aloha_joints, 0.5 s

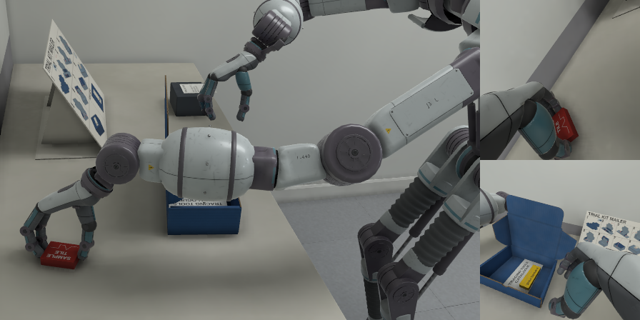R joints 79 48 -74 124 38 -68 84, 631 -43 175, 0 33 -94, 100 0 0, 56, tips 22 20 153, 30 96 154, 6 96 154. L joints 74 19 -33 42 28 -51 -8, 1002 323 26, 5 23 -97, -97 22 0, 65, tips 21 -16 153, 30 -102 154, 6 -102 154. Torso joints 509. Base. Camera 819 1204 772, -16 -85 -50, -99 13 10
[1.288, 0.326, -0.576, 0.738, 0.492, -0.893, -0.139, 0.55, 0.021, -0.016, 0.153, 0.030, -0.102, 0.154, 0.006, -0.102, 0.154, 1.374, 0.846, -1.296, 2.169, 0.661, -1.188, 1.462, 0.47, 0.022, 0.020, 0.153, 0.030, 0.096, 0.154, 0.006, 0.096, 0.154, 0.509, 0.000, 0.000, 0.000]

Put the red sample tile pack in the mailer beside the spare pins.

[1.294, 0.347, -0.569, 0.811, 0.492, -0.961, -0.124, 0.43, 0.022, -0.027, 0.152, 0.030, -0.093, 0.154, 0.006, -0.098, 0.153, 1.374, 0.847, -1.296, 2.170, 0.660, -1.189, 1.463, 0.47, 0.022, 0.020, 0.153, 0.030, 0.096, 0.154, 0.006, 0.095, 0.154, 0.509, 0.000, 0.000, 0.000]
